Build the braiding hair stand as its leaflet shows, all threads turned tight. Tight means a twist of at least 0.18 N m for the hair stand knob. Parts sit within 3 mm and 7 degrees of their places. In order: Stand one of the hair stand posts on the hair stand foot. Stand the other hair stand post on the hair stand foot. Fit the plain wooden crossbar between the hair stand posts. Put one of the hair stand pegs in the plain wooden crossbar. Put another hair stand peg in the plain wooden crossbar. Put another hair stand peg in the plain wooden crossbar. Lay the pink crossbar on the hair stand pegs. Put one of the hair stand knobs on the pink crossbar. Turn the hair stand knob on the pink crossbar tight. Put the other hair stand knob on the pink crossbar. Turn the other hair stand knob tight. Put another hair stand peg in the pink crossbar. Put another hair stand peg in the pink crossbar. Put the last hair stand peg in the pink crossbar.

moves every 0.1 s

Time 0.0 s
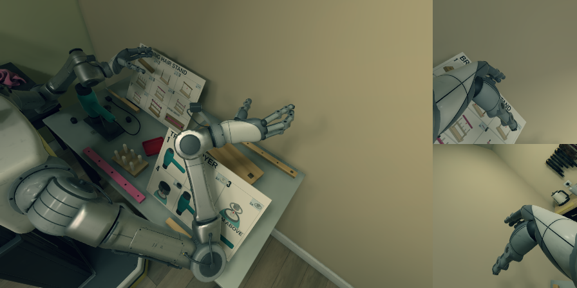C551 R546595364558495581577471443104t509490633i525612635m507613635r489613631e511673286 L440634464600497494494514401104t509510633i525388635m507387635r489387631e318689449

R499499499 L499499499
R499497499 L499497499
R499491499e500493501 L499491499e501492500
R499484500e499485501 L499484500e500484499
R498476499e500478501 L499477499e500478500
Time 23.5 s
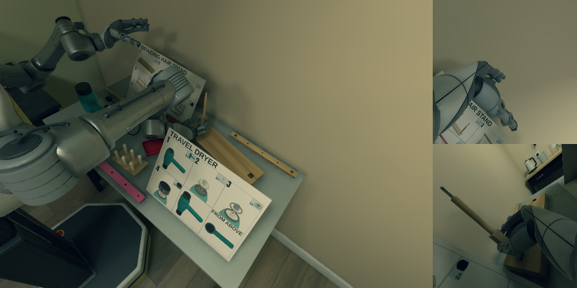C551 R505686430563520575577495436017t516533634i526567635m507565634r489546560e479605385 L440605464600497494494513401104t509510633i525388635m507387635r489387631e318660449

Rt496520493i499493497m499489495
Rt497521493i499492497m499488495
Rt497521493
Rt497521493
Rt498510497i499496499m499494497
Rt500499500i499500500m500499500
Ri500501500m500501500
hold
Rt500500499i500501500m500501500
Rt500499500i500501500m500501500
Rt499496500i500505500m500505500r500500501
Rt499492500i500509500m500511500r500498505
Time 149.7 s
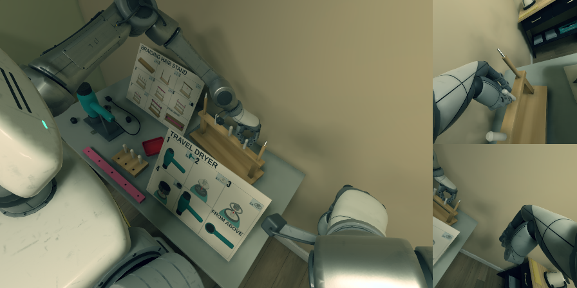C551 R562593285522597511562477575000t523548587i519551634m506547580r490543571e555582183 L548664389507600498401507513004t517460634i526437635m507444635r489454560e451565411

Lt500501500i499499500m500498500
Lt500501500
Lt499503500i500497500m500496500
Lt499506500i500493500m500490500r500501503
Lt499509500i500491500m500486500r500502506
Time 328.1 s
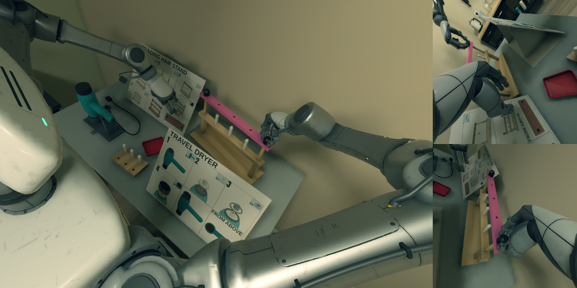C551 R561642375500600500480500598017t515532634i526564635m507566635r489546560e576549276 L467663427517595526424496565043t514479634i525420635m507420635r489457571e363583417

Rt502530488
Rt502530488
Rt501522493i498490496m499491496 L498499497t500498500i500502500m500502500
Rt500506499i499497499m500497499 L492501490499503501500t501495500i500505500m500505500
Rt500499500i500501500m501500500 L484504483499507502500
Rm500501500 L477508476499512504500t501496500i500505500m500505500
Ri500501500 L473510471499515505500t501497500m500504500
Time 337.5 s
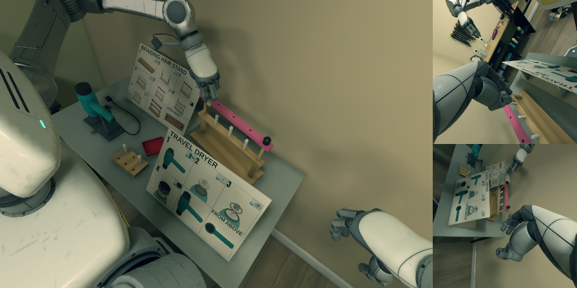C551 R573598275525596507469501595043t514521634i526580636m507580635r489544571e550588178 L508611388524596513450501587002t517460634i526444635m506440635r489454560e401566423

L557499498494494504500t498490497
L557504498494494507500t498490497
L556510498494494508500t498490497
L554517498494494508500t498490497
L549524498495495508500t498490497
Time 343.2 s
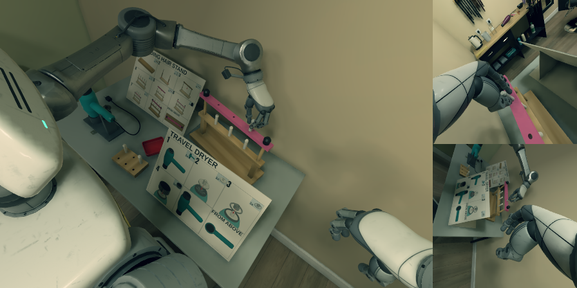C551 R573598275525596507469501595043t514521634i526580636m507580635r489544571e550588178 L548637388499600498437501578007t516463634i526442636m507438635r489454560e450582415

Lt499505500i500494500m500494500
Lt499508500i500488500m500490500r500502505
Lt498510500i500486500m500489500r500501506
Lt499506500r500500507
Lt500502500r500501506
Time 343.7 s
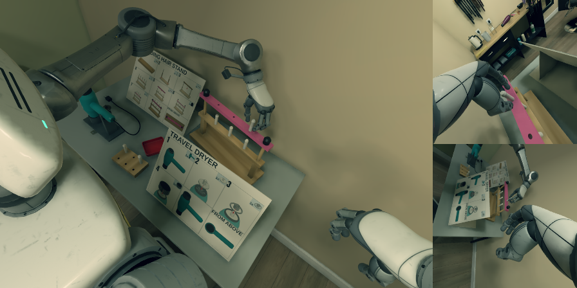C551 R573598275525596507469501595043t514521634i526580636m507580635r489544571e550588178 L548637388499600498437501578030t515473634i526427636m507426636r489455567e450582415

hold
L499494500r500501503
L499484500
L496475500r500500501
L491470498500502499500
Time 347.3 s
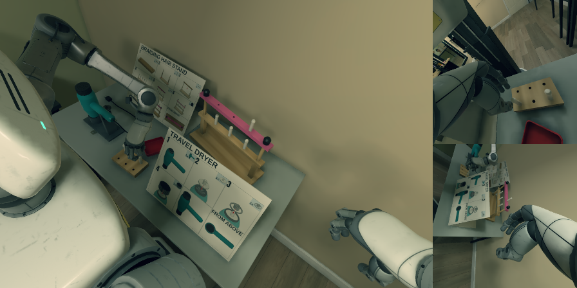C551 R573598275525596507469501595043t514521634i526580636m507580635r489544571e550588178 L442685383499600500531500595030t515473634i526427636m507426636r489456571e381597424

hold
hold
L500500499
hold
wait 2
L499509501500501499500
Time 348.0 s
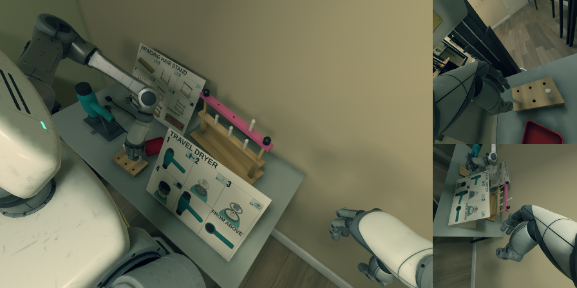C551 R573598275525596507469501595043t514521634i526580636m507580635r489544571e550588178 L442686383500600500531500595030t515473634i526427636m507426636r489456571e382597424

L500518501499501499500
L500521501
L499519501
L499516500
L499514499
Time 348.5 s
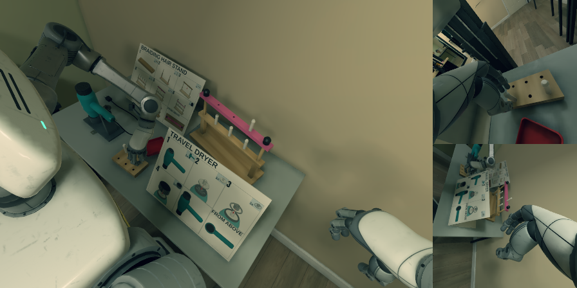C551 R573598275525596507469501595043t514521634i526580636m507580635r489544571e550588178 L442696383500600499532501595030t515473634i526427636m507426636r489456571e384603425

L499508499
hold
hold
Lt500499500i499503500m500502500
Lt501495500i499506500m500506500
hold
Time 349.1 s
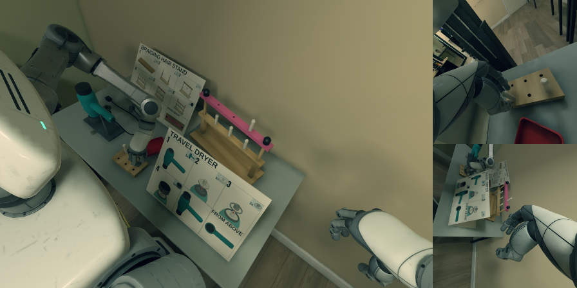C551 R573598275525596507469501595043t514521634i526580636m507580635r489544571e550588178 L442697383500600499532501595024t515470634i525431636m507430636r489456571e384605425

Lt501496500i500506500m500506500
Lt501497500i500506500m500506500
Lt500497501i500506500m500506500
Lt501496501i500506500m500506500
Lt501496500i500506500m500506500
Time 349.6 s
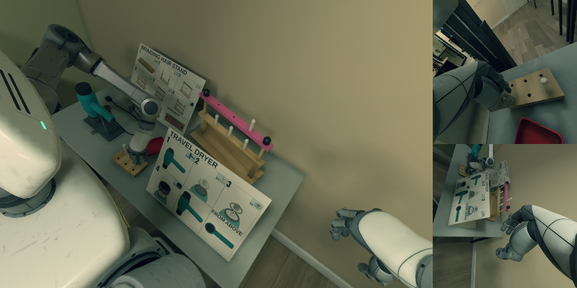C551 R573598275525596507469501595043t514521634i526580636m507580635r489544571e550588178 L442697383500600499532501595010t516465635i525439636m507439636r489456571e384605425

Lt501493500i500506500m500506500
Lt500497499i500502499m500501499
Lt501493498i499504498m499501498r500500499
Lt501490497i499505498m499502498r500500497
L499498500t501491497i499505498
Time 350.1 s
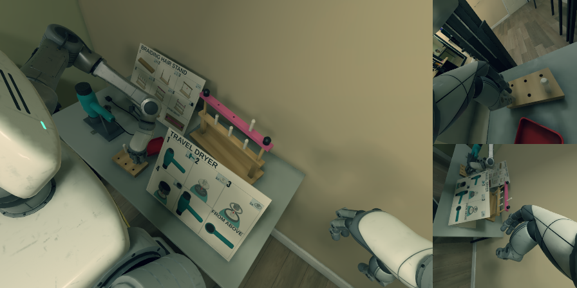C551 R573598275525596507469501595043t514521634i526580636m507580635r489544571e550588178 L442697383500600499532501595004t517461634i526440636m506443634r489456569e384605425

L499490500t500492498i498507498r500500497
L499481500t500493498i498508497m500502500r500500497
L499473500500499499500t500493498r500500497
L500468499501497499500t500492498r500500497e490479499
L501458499503494498500t500491497r500499497e486471498
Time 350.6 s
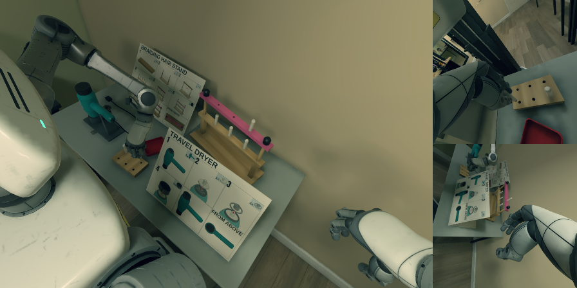C551 R573598275525596507469501595043t514521634i526580636m507580635r489544571e550588178 L443685383502600501529499596003t517462634i526441636m506444635r489456565e381598424

L503449499504491496500t500492498r500499497e481465495
L506444500506490494500t500491497r500499497e479466492
L509443501507489493500t500490497i498508497r500499498e479466490
L513444501507487492500t500489497i497509497
L517444502506487491500t500489496m500502499r500499499
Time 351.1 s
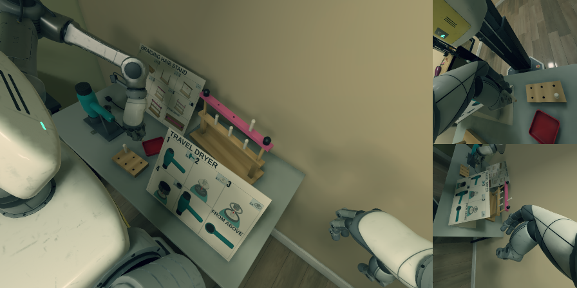C551 R573598275525596507469501595043t514521634i526580636m507580635r489544571e550588178 L448656384512598514508485598003t517461634i526441636m506444635r489454561e370580420

L521446503503486491500t500489496
L525448504501486492500t500489496i498510496
L530450505499486494500t500489497m500501499
L535453507497485495500t500489497
L540457508496485494500t500489497
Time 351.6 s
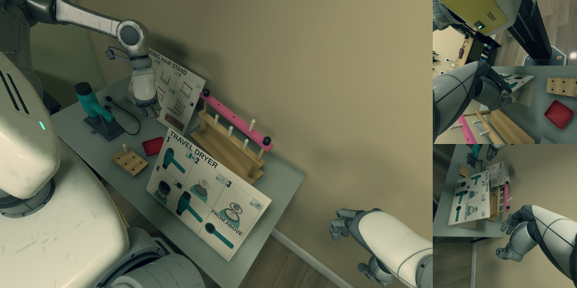C551 R573598275525596507469501595043t514521634i526580636m507580635r489544571e550588178 L463630387518597518481485597002t517461634i526441636m506444634r489454560e369571417

L543461508496485494500t500489497m500501500e522488505
L546465509497485494500t499489496
L548469509497485494500t499489496
L551474509496485494500t499489496
L553478510495485494500t499489497i497510496
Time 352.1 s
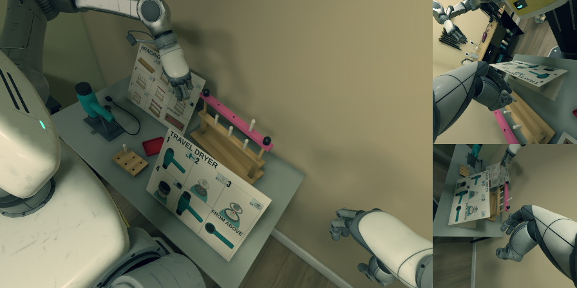C551 R573598275525596507469501595043t514521634i526580636m507580635r489544571e550588178 L488614393522596517455495589002t517461634i526441636m506444635r489454560e383566421

L555485511495486496500t499489497
L557490512494486499500t499489497
L559497512492486503500t499489496
L559504511491487506500t499489496
L557515511492488508500t499489496
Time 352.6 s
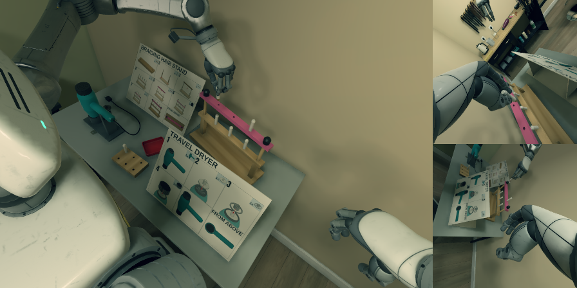C551 R573598275525596507469501595043t514521634i526580636m507580635r489544571e550588178 L518612399514599508436503576003t517461634i526441636m506444635r489454560e409567423

L552523511493488508500t499489497
L542533509494489507500t499489497
L530537506496491505500t498489497
L517534504498493503500t498489497
L507525502500495501500t498489496
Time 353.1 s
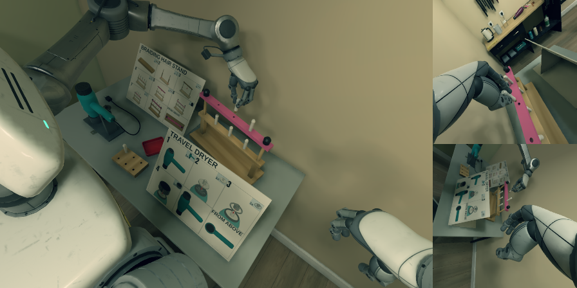C551 R573598275525596507469501595043t514521634i526580636m507580635r489544571e550588178 L534628403502600500424502565003t517461634i526441636m506444635r489454560e430574422

L501515501t498489496
Lt498490497m501500500
Lt498493498i498509497
Lt497493498m500499500
Lt498492498i498508497
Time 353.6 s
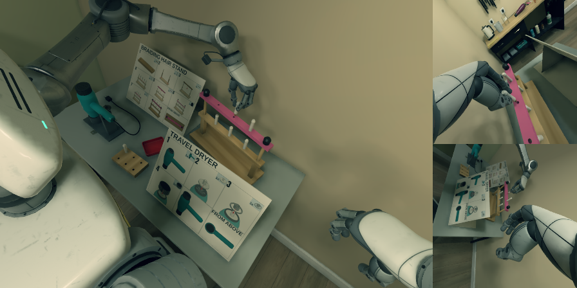C551 R573598275525596507469501595043t514521634i526580636m507580635r489544571e550588178 L535631403502600500423502564003t516462634i526441636m507443635r489454560e431576422

Lt498492498
Lt498492497
Lt497492497
Lt497492497m500501500
L497499500t497492498
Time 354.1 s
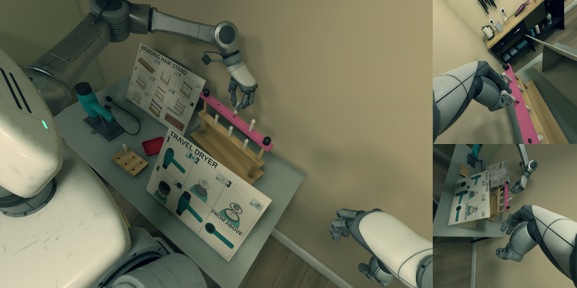C551 R573598275525596507469501595043t514521634i526580636m507580635r489544571e550588178 L535631403503600500423502564004t516462634i526441636m506443635r489454560e431576422

Lt497492498
Lt497491498
Lt497491497
Lt497491497
L498501500t497491497
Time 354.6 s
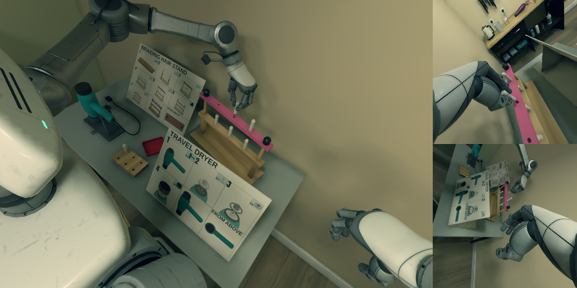C551 R573598275525596507469501595043t514521634i526580636m507580635r489544571e550588178 L534631403503600500423502564004t516462634i526441636m506443635r489454560e431576422

L498503500t497491497
L498504500t497491497
L498503500t497491497
L498503500t497492498
Lt497492498
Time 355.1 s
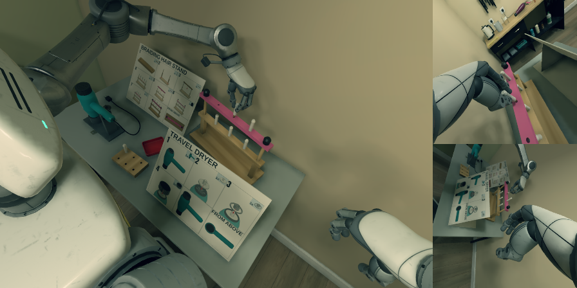C551 R573598275525596507469501595043t514521634i526580636m507580635r489544571e550588178 L534633403503600500423502564004t516462634i526441636m506443635r489454560e430577422

L498501500t497491498
L498502500t497491497
L498503500t497491497
L498503500t497491497
L498504500t497490497i498508497
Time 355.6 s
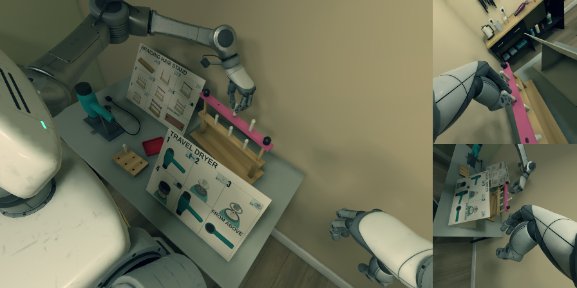C551 R573598275525596507469501595043t514521634i526580636m507580635r489544571e550588178 L534634403503600500423502564003t516462634i526442636m506443635r489454560e430578423

Lt497489497
Lt497488496i498509496m500501499
Lt497488496m500502499
Lt497488496
Lt497488496i498508497
Lt497489496
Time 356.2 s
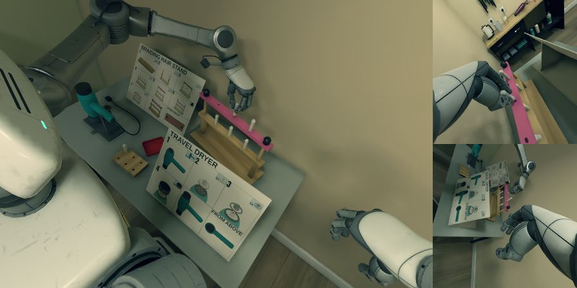C551 R573598275525596507469501595043t514521634i526580636m507580635r489544571e550588178 L534634403503600500423502564003t517462634i526442635m506443635r489454560e430578423

L499500500t496489496
L499497500t496489497i498509497
L498496500t496489497
L498495500t496490497i498508497m500501499
Lt497492498i498506498m500501500
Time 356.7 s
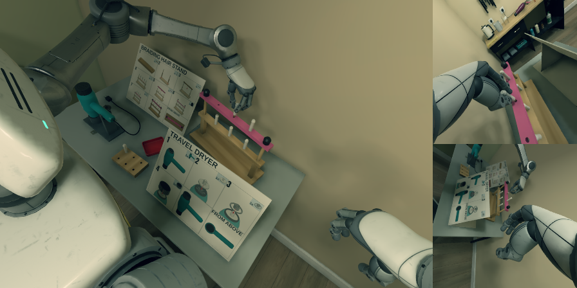C551 R573598275525596507469501595043t514521634i526580636m507580635r489544571e550588178 L534633403502600500423502564003t517462634i526442635m507443635r489454560e430577422

Lt497492498
Lt497492498
L498500500t497492497m500502499
Lt497492497
Lt497492497
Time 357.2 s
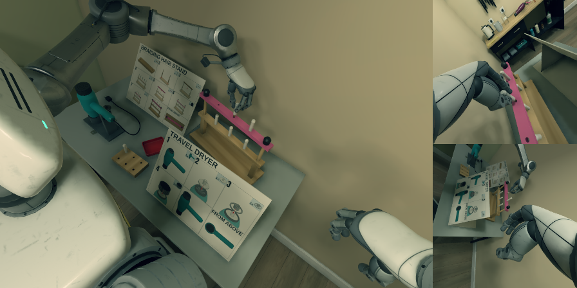C551 R573598275525596507469501595043t514521634i526580636m507580635r489544571e550588178 L534633403502600500423502564004t516462634i526442636m507443635r489454560e430577422

Lt497492497
Lt497492497
Lt497492497
Lt497492498
L499500499t497492498
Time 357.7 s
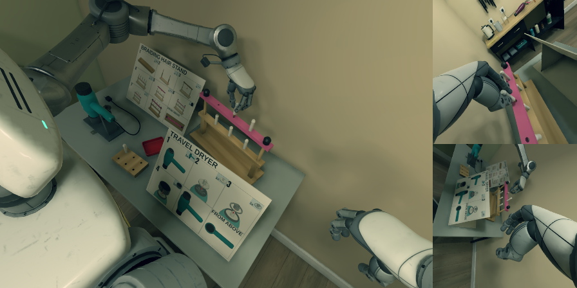C551 R573598275525596507469501595043t514521634i526580636m507580635r489544571e550588178 L534633403503600500423502564004t516462634i526442636m507443635r489454560e430577422

Lt497492498
L498501499t497491497
L498501500t497491497
L498502500t497491497
L498502500t497492498
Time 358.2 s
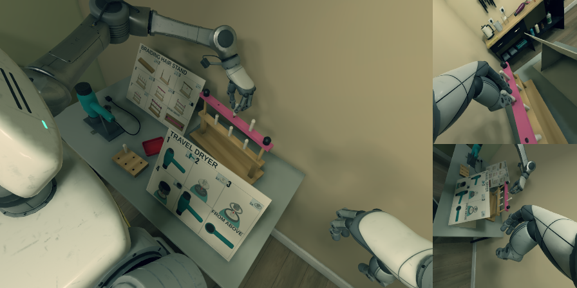C551 R573598275525596507469501595043t514521634i526580636m507580635r489544571e550588178 L534634403503600500423502564003t517462634i526442636m507443635r489454560e430578423

L498503500t497492498
L498502500t497492498
Lt497492497
Lt497492497
Lt497492497
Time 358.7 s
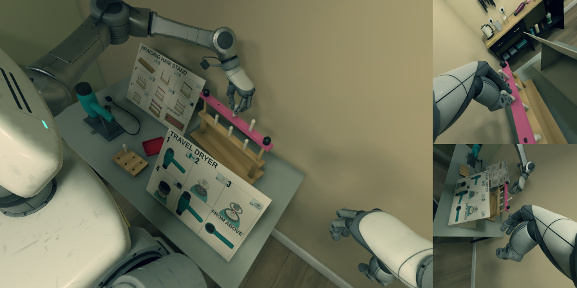C551 R573598275525596507469501595043t514521634i526580636m507580635r489544571e550588178 L534635403502600500423502564004t516462634i526442636m507443635r489454560e430578423

Lt497492498
Lt497492498
Lt497492498
L499501500498500500500t497491497
L499503502496500500500t497491497
L499505502496500500500t497492497
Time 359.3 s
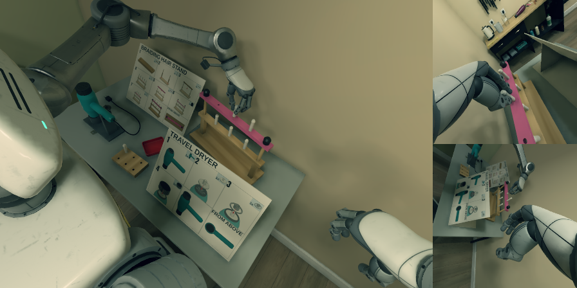C551 R573598275525596507469501595043t514521634i526580636m507580635r489544571e550588178 L534636403502600497423504564003t516462634i526442636m507443635r489454560e430580423

L498505502t497492498
L498504500499500500500t497492498
Lt497492498
Lt497492497
Lt497491497
